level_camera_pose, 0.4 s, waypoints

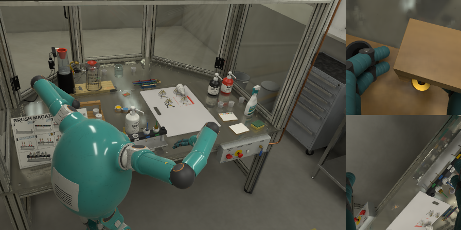R 180 990 1055, -31 91 26, -86 -39 34, 126, tips 0 -75 146, 12 74 147, -12 74 147. L -636 1294 1715, -42 72 55, 81 3 58, 37, tips 0 28 145, 12 -26 147, -12 -26 147. Base. Camera 1334, 6 58 81, 99 -11 0
R545747514469591526414461534126t500500500i500500500m500500500 L341824679458572555581503558037t500500500i500500500m500500500 B500500500

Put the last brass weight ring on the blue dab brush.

L345824668464582545582504557036t500499500i500499500
